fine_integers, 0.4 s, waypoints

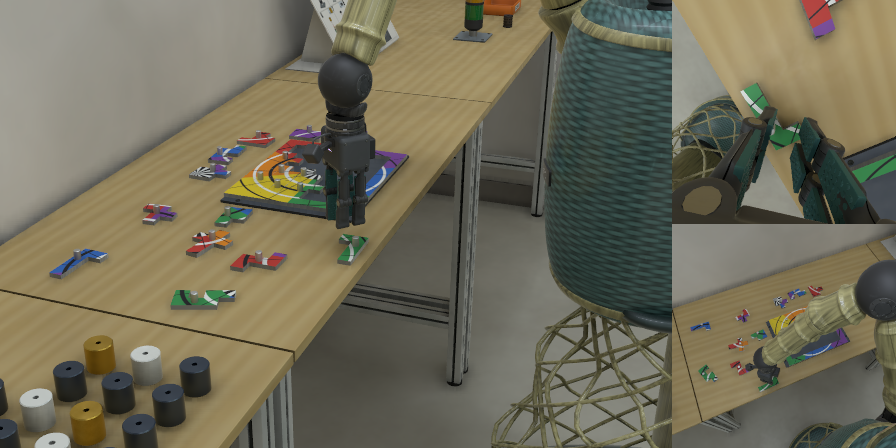R 532 -9 68, 1 0 -100, 46 -89 0, 27. Base. Camera 484 1478 747, 4 -90 -43, -100 -4 -1
53211,-921,6837,30469,7487,71,2716,0,0,0

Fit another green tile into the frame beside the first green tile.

52868,323,5388,30253,8558,19,2716,-5,2,1
